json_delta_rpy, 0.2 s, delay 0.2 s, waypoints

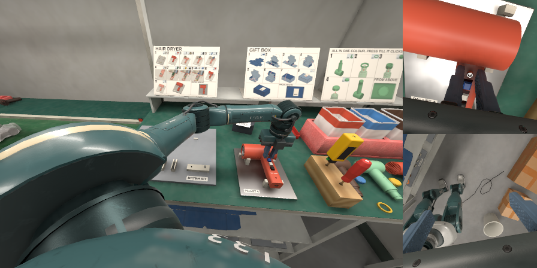R 281 -307 374, 0 0 -100, 0 -100 0, 110. L 563 152 89, 1 -1 -100, 67 -74 1, 17. Base. Head 47 39. Camera 88 63 521, 53 57 -63, 73 -68 0

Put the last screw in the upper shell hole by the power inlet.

{"right": {"position": {"x": 0.1, "y": -0.1, "z": 0.0}}, "left": {"position": {"x": -1.8, "y": 1.4, "z": 27.2}, "rotation": {"roll": 0.6, "pitch": 0.0, "yaw": 0.0}}, "base": {"forward": -0.1, "left": 0.0, "turn_left": 0.0}}
